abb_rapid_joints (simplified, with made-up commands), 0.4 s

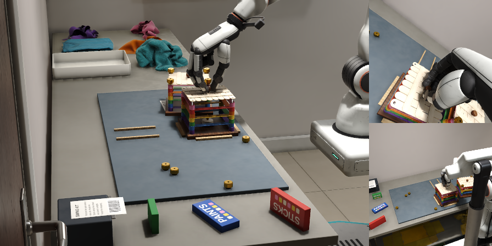R joints 8 -13 123 -1 37 -21, 555 -26 153, 2 1 -100, 100 -3 2, 6, tips 22 55 176, 34 82 178, 9 82 177, -14 61 80, -30 55 75. Torso joints 374. Base. Camera 981 1706 711, -18 -92 -36, -98 20 0
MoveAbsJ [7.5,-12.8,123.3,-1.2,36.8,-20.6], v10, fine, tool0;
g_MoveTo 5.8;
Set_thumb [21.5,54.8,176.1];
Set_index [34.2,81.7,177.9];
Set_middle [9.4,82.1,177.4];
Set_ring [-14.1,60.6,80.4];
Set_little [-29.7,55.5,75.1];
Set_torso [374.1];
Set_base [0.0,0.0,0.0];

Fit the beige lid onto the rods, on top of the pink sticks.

MoveAbsJ [7.7,-12.0,123.7,-0.5,35.6,-20.9], v20, fine, tool0;
g_MoveTo 0.0;
Set_thumb [24.4,79.1,167.0];
Set_index [31.3,69.1,173.2];
Set_middle [8.4,71.9,173.1];
Set_ring [-14.7,60.3,79.3];
Set_little [-28.6,55.4,75.8];
Set_base [0.0,-0.1,0.0];
